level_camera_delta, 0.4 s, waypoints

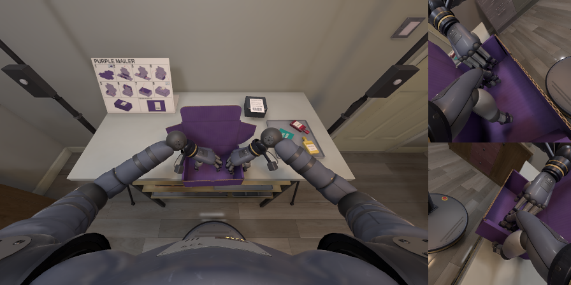R 110 599 270, 6 99 -10, -100 5 -4, 28, tips 16 31 123, 21 73 126, 4 73 126, -12 75 121, -28 69 109. L -28 608 284, 2 100 -4, -100 2 0, 79, tips 15 2 124, 21 -92 126, 4 -92 124, -12 -94 121, -28 -95 107. Base. Head 0 54. Camera 919, 0 81 58, 100 0 0

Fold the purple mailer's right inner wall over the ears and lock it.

R505501502499500519483t500504499i500496499m500494499r500499500l500500500 L497513498498500500484t501490501i500502500m501500501l500500500 B500500500 E499500
